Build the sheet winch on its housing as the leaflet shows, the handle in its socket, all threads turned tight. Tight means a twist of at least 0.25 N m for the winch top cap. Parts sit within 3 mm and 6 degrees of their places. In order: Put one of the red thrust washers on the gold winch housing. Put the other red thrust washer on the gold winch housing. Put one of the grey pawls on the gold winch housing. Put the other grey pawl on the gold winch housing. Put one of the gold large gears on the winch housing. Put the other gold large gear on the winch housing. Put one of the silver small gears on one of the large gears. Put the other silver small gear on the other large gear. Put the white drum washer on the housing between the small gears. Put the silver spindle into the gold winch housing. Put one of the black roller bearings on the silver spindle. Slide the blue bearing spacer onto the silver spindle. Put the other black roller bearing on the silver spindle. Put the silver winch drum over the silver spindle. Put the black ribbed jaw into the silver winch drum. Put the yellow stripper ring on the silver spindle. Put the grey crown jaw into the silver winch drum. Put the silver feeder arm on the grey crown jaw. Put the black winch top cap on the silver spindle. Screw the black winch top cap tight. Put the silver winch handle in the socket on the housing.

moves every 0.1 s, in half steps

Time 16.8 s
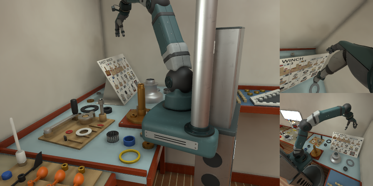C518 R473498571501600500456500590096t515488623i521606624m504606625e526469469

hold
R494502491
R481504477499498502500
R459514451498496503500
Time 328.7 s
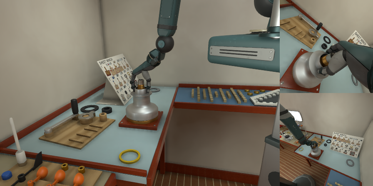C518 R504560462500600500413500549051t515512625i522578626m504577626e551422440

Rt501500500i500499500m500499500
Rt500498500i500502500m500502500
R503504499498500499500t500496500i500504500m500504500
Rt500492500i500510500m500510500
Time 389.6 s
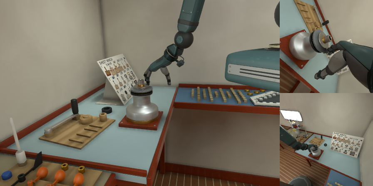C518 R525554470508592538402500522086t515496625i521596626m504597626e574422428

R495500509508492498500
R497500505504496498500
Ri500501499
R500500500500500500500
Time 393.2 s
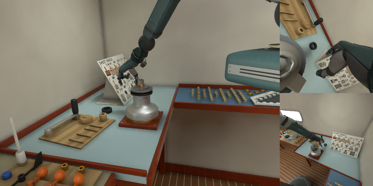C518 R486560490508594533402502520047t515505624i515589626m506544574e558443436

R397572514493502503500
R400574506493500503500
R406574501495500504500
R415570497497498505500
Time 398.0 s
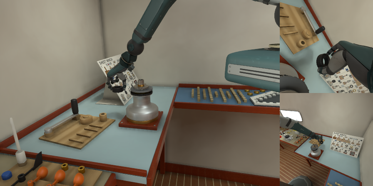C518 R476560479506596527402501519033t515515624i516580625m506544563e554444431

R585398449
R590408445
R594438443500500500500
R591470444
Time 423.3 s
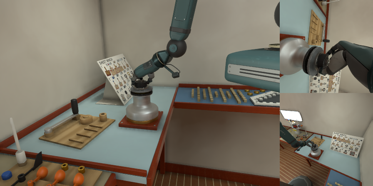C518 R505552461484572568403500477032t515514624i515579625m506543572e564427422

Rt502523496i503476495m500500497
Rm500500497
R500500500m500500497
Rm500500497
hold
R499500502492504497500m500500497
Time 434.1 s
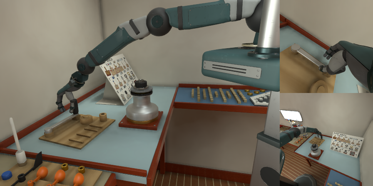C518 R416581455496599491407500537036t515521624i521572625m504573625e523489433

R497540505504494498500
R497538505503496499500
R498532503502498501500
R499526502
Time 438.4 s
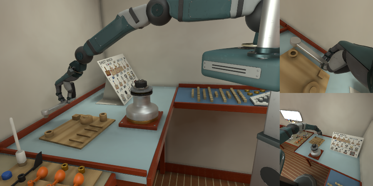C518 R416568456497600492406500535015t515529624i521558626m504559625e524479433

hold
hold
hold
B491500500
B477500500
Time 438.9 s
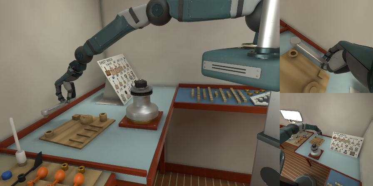C518 R416568455497600492406500535015t515529624i521558626m504559625e524479432

B461500500
B450500500
B443500499
B442500499
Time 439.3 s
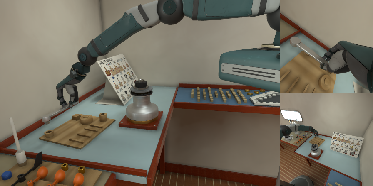C518 R425568438497600492406500535015t515529624i521558626m504559625e533480415

B446500499
B455500500
B470500500
B486500499
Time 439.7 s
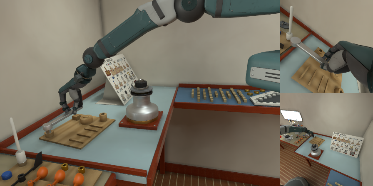C518 R435568421497600493406499535015t515529624i521558626m504559625e543479399

B497500494
B501500483
B501500468
R502498501 B500500455
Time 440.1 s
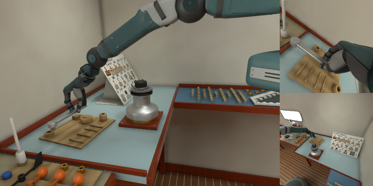C518 R438568430497600493408500539015t515529624i521558626m504559625e545480402

R502498504 B500500443
B500500434
R502498501 B500500428
R502498501 B500500424
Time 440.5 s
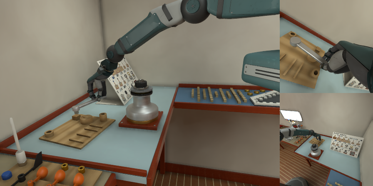C518 R453568465495600493417500556015t515529624i521558626m504559625e553479418

B500500422
B500500422
B500500426
R501498498500500500500 B500500432
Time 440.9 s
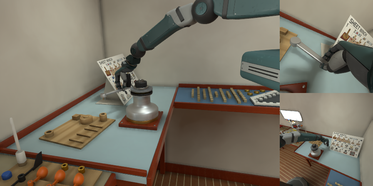C518 R480568502494600495431500573015t515529624i521558626m504559625e567480434

B500500440
B500500450
R500498500 B500500463
R498498499 B500500477
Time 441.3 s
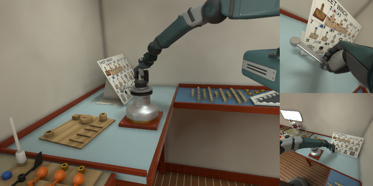C518 R503568524493600495443500582015t515529624i521558626m504559625e578480443

B501500490
R498498496 B507500498
B519500501
B533500501
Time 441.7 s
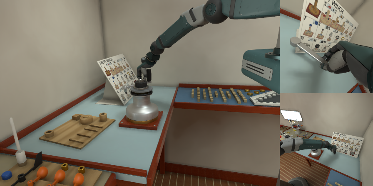C518 R505568528493600496444500583015t515529624i521558626m504559625e580479447

B545500501
B554500500
B561500500
B565500500
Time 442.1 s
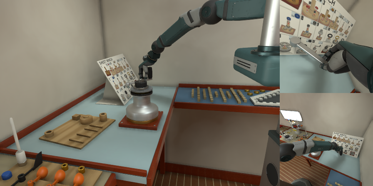C518 R508568549493600496444500583015t515529624i521558626m504559625e583480468

B565500500
B561500500
B555500500
B546500500
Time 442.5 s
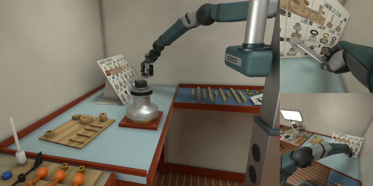C518 R511568575493600495444500583015t515529624i521558626m504559625e586480494

B535500500
B521500500
hold
hold
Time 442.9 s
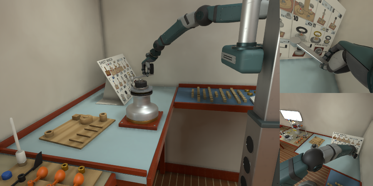C518 R513568586493600495444500583015t515529624i521558626m504559625e587480504

R501496498
hold
hold
hold
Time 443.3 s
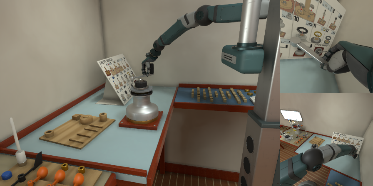C518 R513568585493600495444500583015t515529624i521558626m504559625e587480504

hold
R503494488
R503490472500498500500
R505482447500496500500
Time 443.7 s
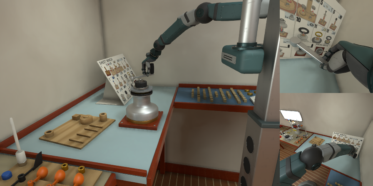C518 R513567583493600496444500583015t515529624i521558626m504559625e587475503

R506474422500492500500
R510462396500490500500
R514454379498488499500
R514448370498488499500
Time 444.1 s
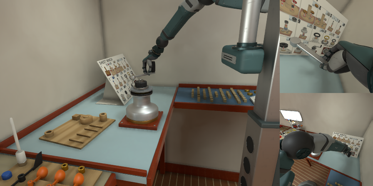C518 R515561563493600496439499579015t515529624i521558626m504559625e587454495

R514446370498486499500t502521493i499486495
R513444372498486499500
R513444372498486499500
R512444371498484499500
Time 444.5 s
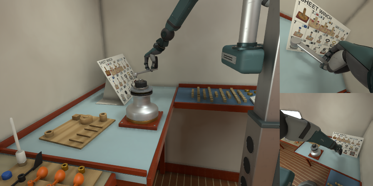C518 R518549537493600495431499573015t515529624i520559626m504559625e591434482

R510444370498482499500
R506448368498482499500
R505454367498480499500
R500464371498480499500
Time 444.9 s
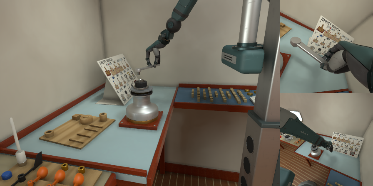C518 R520539510494600494422499563015t515529624i520559626m504559625e597420467

R498474381498480499500
R496486404498482499500
R496494430498488499500
R496506457498492499500
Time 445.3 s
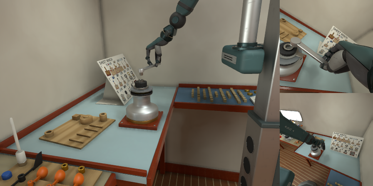C518 R521536490495600493415499553015t515529624i520559626m504559625e600415458

R495512478
R498510492
hold
hold
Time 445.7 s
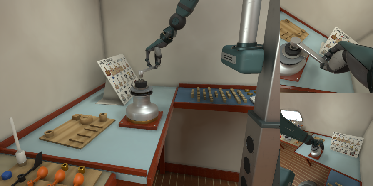C518 R520537488495600492414500551015t515529624i520559626m504559625e599416458

hold
hold
R502506497501500503500
R505510496500502504500
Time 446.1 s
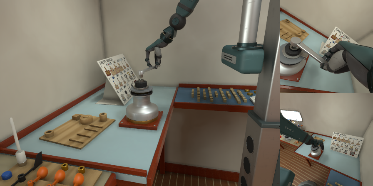C518 R520538488495600493414499551015t515529624i520559626m504559625e599416458

R502510497500502504500
R498508499
R498508499
R500506500
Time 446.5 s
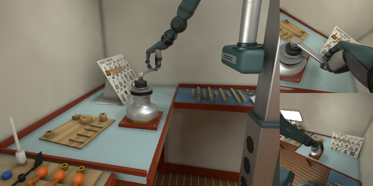C518 R520540487493599492415498552015t515529624i520559626m504559625e597417458

R500506500
R502506501
R502508501
R502508501
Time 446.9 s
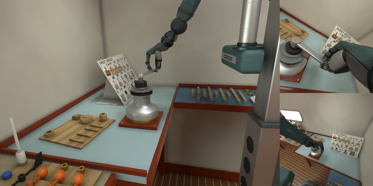C518 R520542487493599492415498552015t515529624i520559626m504559625e596418459

hold
hold
R501498498
hold
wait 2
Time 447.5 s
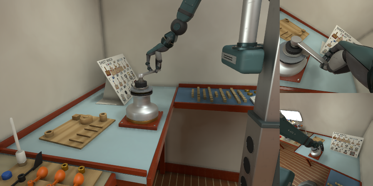C518 R520542487493599492415498552015t515530624i520559626m504559625e596418459

R500492500
R500486500
R500482500
R502482501
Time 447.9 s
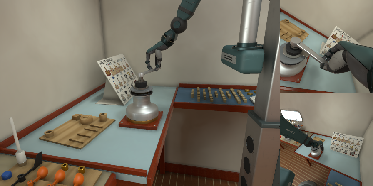C518 R520540487493599492415498552015t515530624i520559626m504559625e597417458

hold
hold
R500498500
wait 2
R503500499
